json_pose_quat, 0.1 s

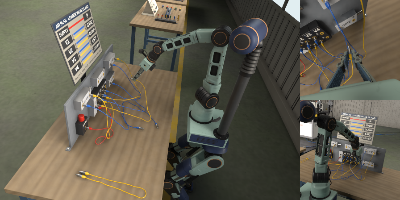R 481 -142 175, 47 -12 -88, -25 -97 0, 12. Base. Camera 274 1144 955, 6 -81 -59, -98 -15 11
{"arm": {"position": [0.481, -0.142, 0.175], "rotation": [0.033, 0.960, -0.123, 0.248], "gripper": 0.012}, "base": [0.000, 0.000, 0.000]}

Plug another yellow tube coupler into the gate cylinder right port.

{"arm": {"position": [0.502, -0.178, 0.167], "rotation": [0.027, 0.963, -0.089, 0.252], "gripper": 0.000}}
